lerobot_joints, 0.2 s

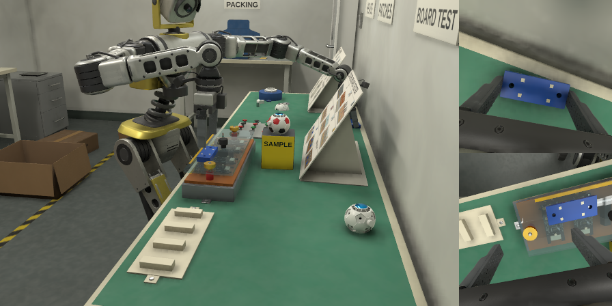R joints 86 64 -76 101 -89 103 14, 428 -330 963, -3 -1 -100, -39 92 0, 106. L joints 87 63 -110 59 -88 55 -151, 525 555 817, 25 15 -96, 51 -86 0, 95. Torso joints 369. Base. Camera 1067 -1178 1291, -53 78 -33, 83 56 0
{"right_j1.pos": 85.9, "right_j2.pos": 64.2, "right_j3.pos": -75.7, "right_j4.pos": 101.4, "right_j5.pos": -89.1, "right_j6.pos": 102.8, "right_j7.pos": 14.3, "right_grip.pos": 96, "left_j1.pos": 87.4, "left_j2.pos": 62.8, "left_j3.pos": -109.8, "left_j4.pos": 59.0, "left_j5.pos": -88.1, "left_j6.pos": 55.2, "left_j7.pos": -150.7, "left_grip.pos": 86, "t1.pos": 369.5, "forward.pos": 0.0, "left.pos": 0.0, "turn_left.pos": 0.0}

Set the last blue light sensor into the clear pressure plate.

{"right_j1.pos": 87.2, "right_j2.pos": 64.2, "right_j3.pos": -74.7, "right_j4.pos": 92.8, "right_j5.pos": -90.7, "right_j6.pos": 103.4, "right_j7.pos": 5.6, "right_grip.pos": 96, "left_j1.pos": 87.2, "left_j2.pos": 62.5, "left_j3.pos": -109.8, "left_j4.pos": 58.6, "left_j5.pos": -87.9, "left_j6.pos": 55.0, "left_j7.pos": -151.0, "left_grip.pos": 81, "t1.pos": 369.4, "forward.pos": 0.0, "left.pos": 0.0, "turn_left.pos": 0.0}
